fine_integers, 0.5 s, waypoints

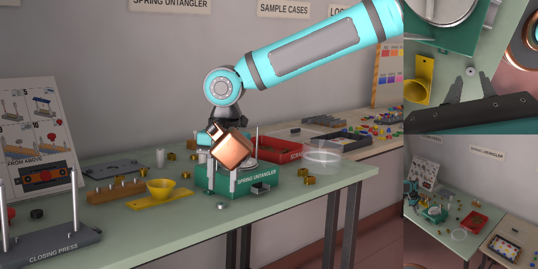R 469 262 52, 0 0 -100, -88 -47 0, 38. Camera -207 982 396, 70 -68 -23, -69 -72 2
46859,26179,5238,26909,-16175,-35,3820

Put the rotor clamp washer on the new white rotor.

46922,26233,1278,26902,-16171,-40,3820
